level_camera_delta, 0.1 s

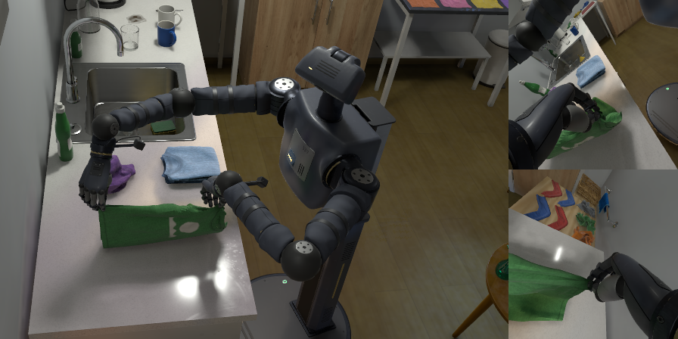R -295 1245 1196, 0 100 0, -13 0 -99, 0, tips 15 47 121, 21 60 126, 4 56 125, -12 51 122, -27 53 110. L 39 1272 1257, -1 100 3, 26 4 -96, 0, tips 17 -46 122, 22 -59 126, 5 -55 125, -12 -50 122, -28 -52 109. Base. Camera 1434, 7 66 74, 99 -11 0

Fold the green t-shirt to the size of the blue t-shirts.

R505520480500502500500t506534478i499473488m501489495r500500500l500500500 L505520481503500501500t505465477i497527487m499511494r500500500l500500500 B500500500
